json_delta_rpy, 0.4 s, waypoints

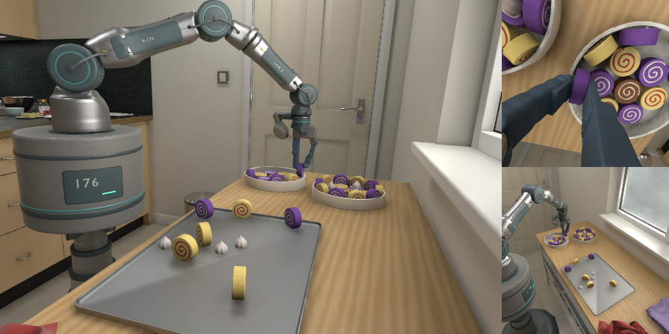R 252 658 76, 0 -1 -100, -81 -59 1, 19. Base. Camera 1081 -135 335, -79 56 -23, 57 82 3

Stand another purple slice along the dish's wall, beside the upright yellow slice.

{"arm": {"position": {"x": -0.2, "y": -0.1, "z": -24.1}, "rotation": {"roll": 0.2, "pitch": -0.1, "yaw": 0.0}, "grip": 0.20}, "base": {"forward": 0.1, "left": -0.1, "turn_left": 0.0}}
